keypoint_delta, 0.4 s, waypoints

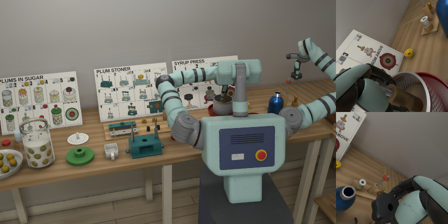R 660 707 1685, 0 100 -1, 25 1 97, 46, tips 13 9 105, 18 68 105, 3 68 106. L 301 851 1726, 0 100 -1, -35 -1 -94, 42, tips 13 -11 105, 18 -67 105, 3 -66 105. Base. Camera 1011, 0 48 88, 100 0 0

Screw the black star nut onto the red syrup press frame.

R489501501505500514497500485t500522496i499485498m500493499 L498422498498501496501501505t500500500i500499500m500500500 B500500500
